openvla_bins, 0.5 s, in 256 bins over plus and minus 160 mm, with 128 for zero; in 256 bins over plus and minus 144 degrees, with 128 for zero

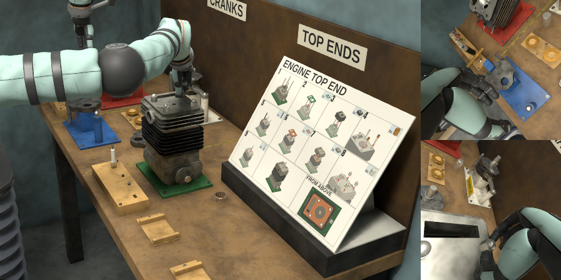R -71 -113 1328, -2 91 42, 27 -40 87, 10, tips 13 22 90, 15 54 91, 6 36 58. L -337 -236 1446, 17 98 6, 43 -2 -90, 32, tips 13 -16 105, 20 -61 105, 5 -62 105. Base. Camera 1477, 2 -90 -44

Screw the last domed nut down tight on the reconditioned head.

128 127 131 129 95 112 15 128 131 128 128 130 128 128 128 128 128 128 128 128 128 128 103 128 128 128 128 128 128 128 128 128 128 128 128
